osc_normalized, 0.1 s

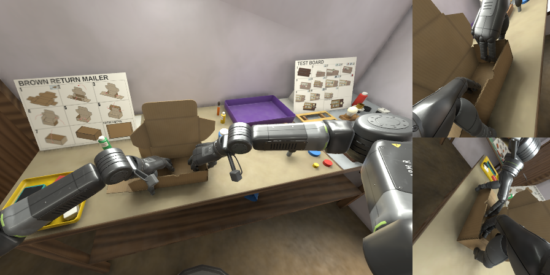R 466 -101 42, 29 -7 -96, 19 98 -1, 28, tips 15 28 123, 24 72 125, 6 72 125, -10 41 61, -22 39 56. L 457 58 18, -5 -5 -100, -76 65 1, 96, tips 15 8 123, 21 -105 124, 4 -106 125, -13 -106 122, -28 -104 102. Base. Camera 113 -20 541, 70 -18 -69, -23 -97 2

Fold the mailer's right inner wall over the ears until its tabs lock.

[-0.001, 0.000, -0.015, 0.017, -0.002, 0.006, 0.41, 0.000, 0.000, 0.000, 0.000, 0.000, 0.000, 0.000, 0.000, 0.000, 0.000, 0.000, 0.000, 0.000, 0.000, 0.000, 0.000, 0.000, 0.000, 0.000, 0.000, 0.000, -0.74, 0.000, 0.000, 0.000, 0.000, 0.000, 0.000, 0.000, 0.000, 0.000, 0.000, 0.000, 0.000, 0.000, 0.000, 0.000, 0.000, 0.000, 0.000]
